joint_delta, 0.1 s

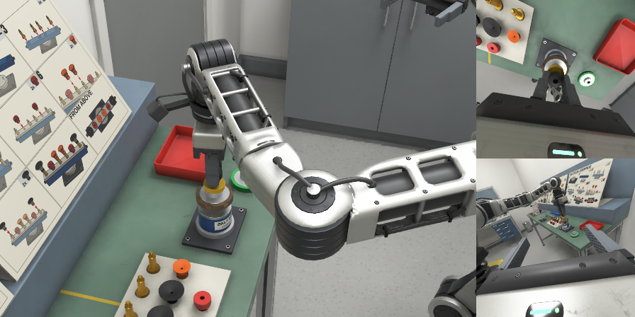R joints 10 36 14 117 -62 79 -45, 378 -181 261, 18 98 -7, 98 -18 -6, 110. L joints 77 51 -70 87 81 -100 -117, 496 302 133, 0 0 -100, 49 -87 0, 26. Torso joints 430. Base. Camera 34 909 807, 43 -63 -65, -82 -57 1

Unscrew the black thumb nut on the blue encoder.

L500500500500500500573474 B500500500
